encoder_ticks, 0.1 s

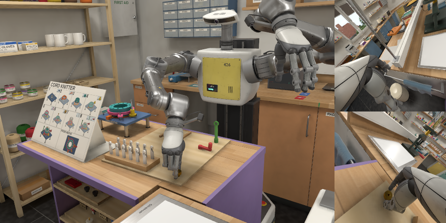R joints 96 12 -95 43 -90 46 -145, 768 150 877, 0 0 -100, 93 37 0, 19, tips 14 26 134, 17 76 135, 7 47 80, -11 44 71. L joints 90 77 -61 94 69 -102 75, 682 465 1195, 0 0 -100, -72 -69 0, 104, tips 9 10 133, 25 -112 135, 7 -113 135, -11 -113 131. Torso joints 634. Base. Camera 1480 651 1362, -77 -57 -30, -58 81 -5
3144,2190,969,2534,1019,2569,395,19,14,26,134,17,76,135,7,47,80,-11,44,71,3070,2924,1359,3120,2833,889,2897,104,9,10,133,25,-112,135,7,-113,135,-11,-113,131,634,0,0,2048

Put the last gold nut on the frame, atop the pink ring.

3144,2190,968,2536,1018,2569,397,19,15,27,134,16,75,135,6,48,79,-11,44,71,3070,2924,1359,3120,2833,889,2897,104,9,10,133,25,-112,135,7,-113,135,-11,-113,131,634,0,0,2048
